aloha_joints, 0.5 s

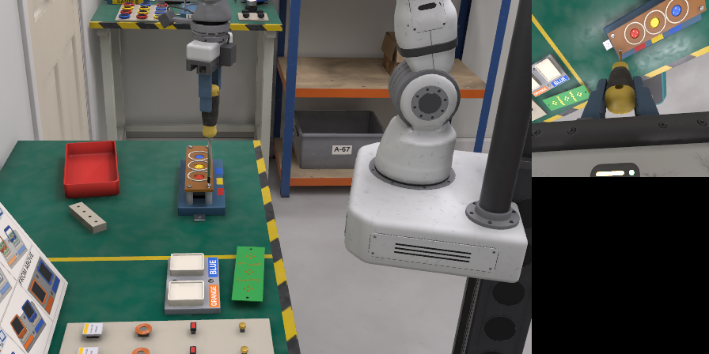R joints -11 6 123 0 51 -162, 446 72 236, 0 0 -100, -12 -99 0, 31. Torso joints 499. Base. Camera 135 1241 691, 15 -88 -45, -98 -19 4
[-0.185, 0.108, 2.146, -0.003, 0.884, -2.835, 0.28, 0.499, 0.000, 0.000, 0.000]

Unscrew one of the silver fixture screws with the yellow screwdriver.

[-0.187, 0.110, 2.138, 0.001, 0.889, -1.733, 0.00, 0.500, 0.000, 0.000, 0.000]
